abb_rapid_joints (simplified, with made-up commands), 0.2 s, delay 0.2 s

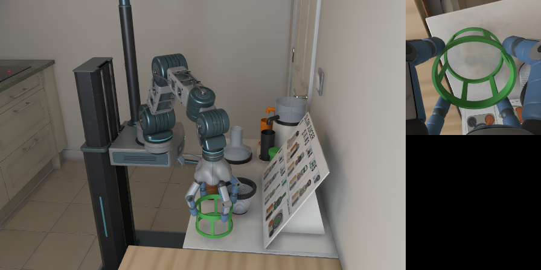R joints 69 -13 28 85 0 67 -89, 364 -513 102, 0 0 -100, 84 55 0, 107, tips 0 -62 157, 63 0 158, 0 64 158, -63 0 158. Torso joints 578. Base. Camera 460 -1446 761, -12 90 -42, 99 12 -2
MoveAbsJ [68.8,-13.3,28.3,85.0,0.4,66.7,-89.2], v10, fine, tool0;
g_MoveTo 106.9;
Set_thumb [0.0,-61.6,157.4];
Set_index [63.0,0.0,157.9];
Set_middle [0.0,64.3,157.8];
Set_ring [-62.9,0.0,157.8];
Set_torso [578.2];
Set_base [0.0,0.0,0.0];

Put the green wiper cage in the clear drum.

MoveAbsJ [68.0,-15.3,22.0,76.6,1.0,81.5,-87.0], v300, fine, tool0;
g_MoveTo 92.0;
Set_thumb [0.0,-48.6,156.5];
Set_index [43.1,0.0,155.8];
Set_middle [0.0,45.2,156.0];
Set_ring [-42.9,0.0,155.7];
Set_base [0.1,0.0,0.0];
